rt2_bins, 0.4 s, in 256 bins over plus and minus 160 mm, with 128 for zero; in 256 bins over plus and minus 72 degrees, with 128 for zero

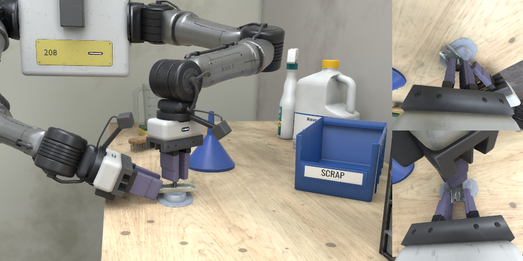R 564 219 26, -9 91 -39, 99 10 0, 27. L 559 261 50, 0 0 -100, 62 -78 0, 13. Camera 1316 222 277, -98 10 -19, 10 99 2

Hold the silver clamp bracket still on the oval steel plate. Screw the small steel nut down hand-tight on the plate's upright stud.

0 128 128 128 128 128 128 196 126 128 124 128 128 61 230
